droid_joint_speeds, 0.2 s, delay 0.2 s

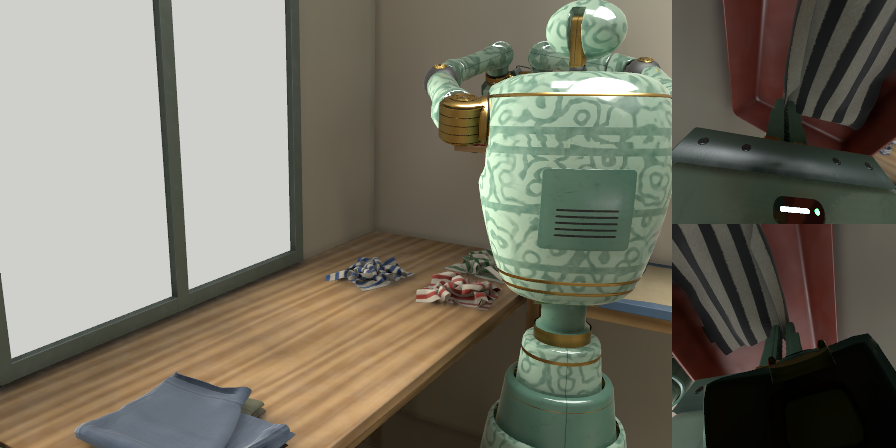R joints 111 0 -90 58 112 -106 26, 626 -3 457, 44 -7 -89, 81 -40 43, 7. L joints 108 15 -86 54 111 -96 -46, 683 116 455, 43 -7 -90, -81 41 -42, 3. Torso joints 353. Base. Camera -1580 293 685, 96 14 -25, 14 -99 -1

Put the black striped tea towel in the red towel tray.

[-0.19, 0.03, 0.02, -0.14, -0.24, 0.26, -0.25, 0.96, -0.15, -0.27, -0.01, -0.45, -0.21, 0.22, -0.26, 1.00, 0.000, 0.000, 0.000, 0.00]
